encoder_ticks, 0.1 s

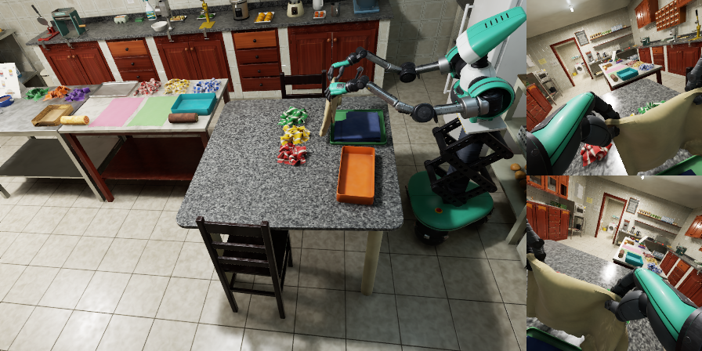R joints 75 12 -17 62 32 -65 18, 771 -154 1082, 32 37 -87, 94 -4 33, 1, tips 19 39 124, 21 56 126, 4 54 124, -13 50 122, -27 50 110. L joints 85 6 -35 49 39 -55 25, 782 31 1091, 30 -39 -87, -94 5 -34, 1, tips 10 -40 123, 23 -54 126, 5 -59 127, -13 -50 123, -27 -50 109. Torso joints 224. Base. Camera 796 1750 2109, 19 -71 -68, -98 -14 -13
2898,2188,1856,2751,2413,1311,2249,1,19,39,124,21,56,126,4,54,124,-13,50,122,-27,50,110,3013,2112,1654,2609,2487,1418,2333,1,10,-40,123,23,-54,126,5,-59,127,-13,-50,123,-27,-50,109,224,0,0,2048

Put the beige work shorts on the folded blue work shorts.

2907,2188,1857,2738,2431,1295,2231,0,20,76,103,19,32,115,5,46,120,-13,49,121,-27,50,110,3015,2112,1655,2609,2491,1399,2336,0,20,-76,104,19,-31,115,5,-45,120,-13,-49,122,-27,-50,109,224,0,0,2048
